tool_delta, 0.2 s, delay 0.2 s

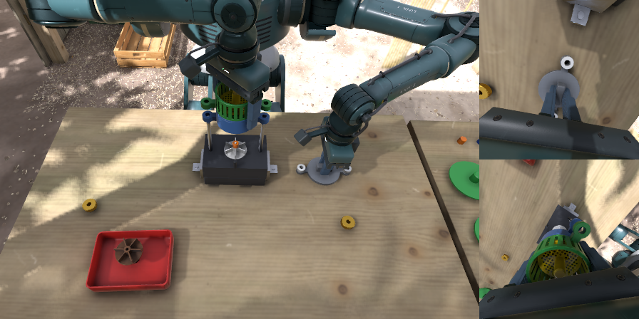R 2 436 430, 0 100 -1, -69 0 72, 78. L 219 619 425, -1 100 1, 1 -1 100, 13. Base. Camera 640, 2 81 58, 100 -2 0

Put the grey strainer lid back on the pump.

R500500521500500500490 L500500500500500500494
